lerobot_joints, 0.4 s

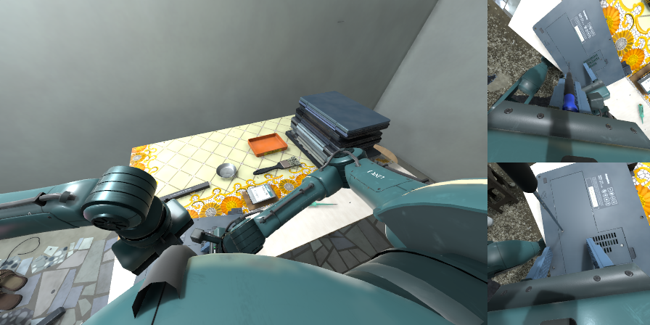R joints 59 31 -108 126 28 -51 35, 264 32 39, 15 56 -82, 97 -25 1, 66. L joints 77 29 -83 136 82 -99 136, 264 72 191, 1 0 -100, 51 -86 0, 17. Torso joints 383. Base. Head -20 45. Camera 105 -28 573, 67 -24 -71, -34 -94 0
{"right_j1.pos": 58.8, "right_j2.pos": 31.3, "right_j3.pos": -107.6, "right_j4.pos": 125.8, "right_j5.pos": 28.1, "right_j6.pos": -50.7, "right_j7.pos": 35.0, "right_grip.pos": 60, "left_j1.pos": 77.0, "left_j2.pos": 29.1, "left_j3.pos": -82.9, "left_j4.pos": 135.9, "left_j5.pos": 82.2, "left_j6.pos": -98.9, "left_j7.pos": 136.0, "left_grip.pos": 15, "t1.pos": 382.5, "forward.pos": 0.0, "left.pos": 0.0, "turn_left.pos": 0.0, "pan.pos": -20.1, "tilt.pos": 44.9}

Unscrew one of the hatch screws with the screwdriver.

{"right_j1.pos": 58.6, "right_j2.pos": 31.2, "right_j3.pos": -107.6, "right_j4.pos": 125.7, "right_j5.pos": 27.7, "right_j6.pos": -50.9, "right_j7.pos": 35.2, "right_grip.pos": 60, "left_j1.pos": 78.3, "left_j2.pos": 29.2, "left_j3.pos": -83.6, "left_j4.pos": 136.1, "left_j5.pos": 82.9, "left_j6.pos": -98.1, "left_j7.pos": 139.3, "left_grip.pos": 0, "t1.pos": 381.9, "forward.pos": -0.1, "left.pos": 0.0, "turn_left.pos": 0.0, "pan.pos": -20.1, "tilt.pos": 44.9}
